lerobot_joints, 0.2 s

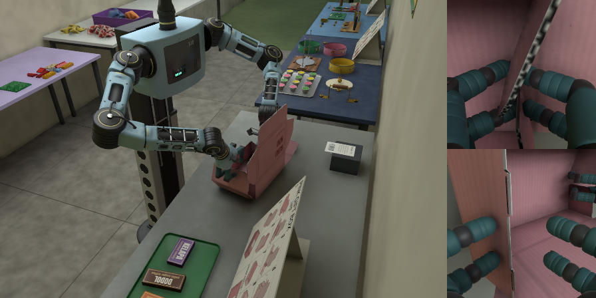R joints 64 59 -87 108 98 -51 -54, 424 -122 134, 0 56 -83, -3 82 56, 39, tips 19 -28 112, 19 27 112, -19 28 112, -19 -28 112. L joints 61 35 -97 95 63 -69 -23, 415 122 16, 0 -1 -100, -1 100 -1, 0, tips 19 -3 120, 19 -17 127, -19 -7 116, -19 7 116. Torso joints 766. Base. Camera 1005 -967 919, -49 66 -57, 81 58 -3
{"right_j1.pos": 63.5, "right_j2.pos": 58.7, "right_j3.pos": -87.2, "right_j4.pos": 107.6, "right_j5.pos": 98.0, "right_j6.pos": -51.0, "right_j7.pos": -53.7, "right_grip.pos": 35, "right_thumb_x.pos": 18.6, "right_thumb_y.pos": -27.8, "right_thumb_z.pos": 112.2, "right_index_x.pos": 18.6, "right_index_y.pos": 27.5, "right_index_z.pos": 111.9, "right_middle_x.pos": -18.6, "right_middle_y.pos": 27.9, "right_middle_z.pos": 112.1, "right_ring_x.pos": -18.6, "right_ring_y.pos": -27.8, "right_ring_z.pos": 112.1, "left_j1.pos": 61.0, "left_j2.pos": 35.1, "left_j3.pos": -97.0, "left_j4.pos": 94.8, "left_j5.pos": 62.8, "left_j6.pos": -69.2, "left_j7.pos": -23.3, "left_grip.pos": 0, "left_thumb_x.pos": 18.6, "left_thumb_y.pos": -2.6, "left_thumb_z.pos": 120.5, "left_index_x.pos": 18.6, "left_index_y.pos": -16.7, "left_index_z.pos": 127.1, "left_middle_x.pos": -18.6, "left_middle_y.pos": -6.7, "left_middle_z.pos": 115.8, "left_ring_x.pos": -18.6, "left_ring_y.pos": 7.5, "left_ring_z.pos": 116.5, "t1.pos": 766.1, "forward.pos": 0.0, "left.pos": 0.0, "turn_left.pos": 0.0}

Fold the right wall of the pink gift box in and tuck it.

{"right_j1.pos": 61.9, "right_j2.pos": 67.6, "right_j3.pos": -84.7, "right_j4.pos": 104.0, "right_j5.pos": 108.1, "right_j6.pos": -54.9, "right_j7.pos": -68.9, "right_grip.pos": 35, "right_thumb_x.pos": 18.6, "right_thumb_y.pos": -27.5, "right_thumb_z.pos": 111.7, "right_index_x.pos": 18.6, "right_index_y.pos": 27.2, "right_index_z.pos": 111.7, "right_middle_x.pos": -18.6, "right_middle_y.pos": 27.9, "right_middle_z.pos": 112.2, "right_ring_x.pos": -18.6, "right_ring_y.pos": -27.6, "right_ring_z.pos": 111.7, "left_j1.pos": 60.5, "left_j2.pos": 34.4, "left_j3.pos": -97.4, "left_j4.pos": 93.5, "left_j5.pos": 62.7, "left_j6.pos": -68.9, "left_j7.pos": -23.4, "left_grip.pos": 0, "left_thumb_x.pos": 18.7, "left_thumb_y.pos": -12.4, "left_thumb_z.pos": 113.7, "left_index_x.pos": 18.6, "left_index_y.pos": -3.2, "left_index_z.pos": 122.5, "left_middle_x.pos": -18.6, "left_middle_y.pos": -0.6, "left_middle_z.pos": 113.4, "left_ring_x.pos": -18.6, "left_ring_y.pos": 0.3, "left_ring_z.pos": 113.7, "t1.pos": 765.2, "forward.pos": -0.2, "left.pos": 0.0, "turn_left.pos": 0.0}
